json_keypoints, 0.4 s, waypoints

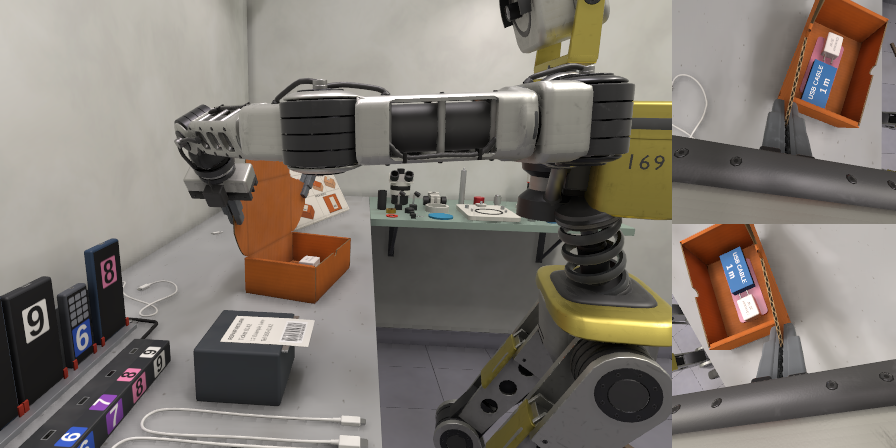R 568 -261 173, 12 60 -79, 98 -21 -1, 2. L 583 61 172, 7 -61 -79, -99 -12 1, 2. Base. Camera 179 787 354, 27 -94 -23, -96 -28 2
{"right": {"points": [554.2, -333.5, 268.1, 557.6, -259.1, 173.4, 579.2, -263.8, 173.1]}, "left": {"points": [575.5, 134.1, 267.2, 572.5, 59.5, 172.6, 594.4, 62.2, 172.3]}, "base": [0.0, 0.0, 0.000]}

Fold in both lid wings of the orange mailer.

{"right": {"points": [502.7, -311.1, 268.3, 536.7, -244.9, 173.4, 556.3, -259.7, 173.2]}, "left": {"points": [521.3, 115.3, 267.9, 549.2, 46.9, 172.5, 569.9, 60.0, 172.4]}}
